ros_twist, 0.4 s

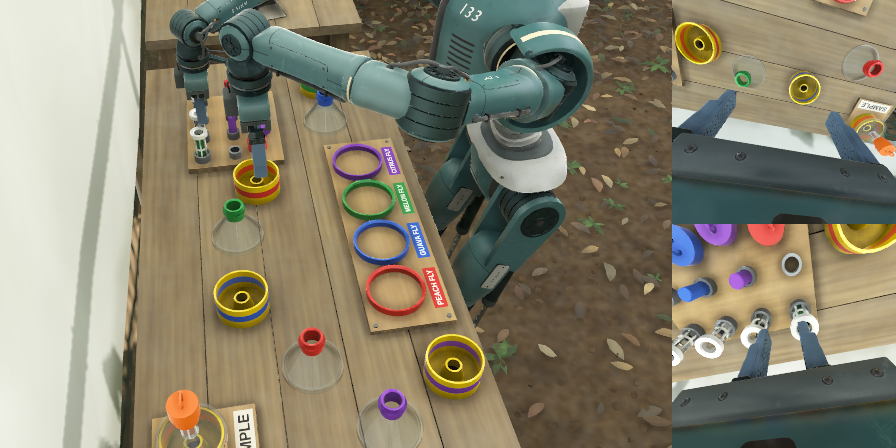R 623 -174 127, 1 0 -100, 0 100 0, 34. L 518 205 317, 0 0 -100, 0 100 0, 110. Base. Camera 541 1125 1053, -12 -69 -71, -99 17 0

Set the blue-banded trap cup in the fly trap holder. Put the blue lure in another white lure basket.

right_twist: {linear: {x: -0.072, y: -0.138, z: -0.003}, angular: {x: 0.00, y: 0.00, z: 0.00}}
right_gripper: {position: 0.034}
left_twist: {linear: {x: 0.057, y: 0.082, z: -0.212}, angular: {x: 0.00, y: 0.00, z: 0.00}}
left_gripper: {position: 0.110}
cmd_vel: {linear: {x: 0.000, y: 0.000}, angular: {z: 0.000}}
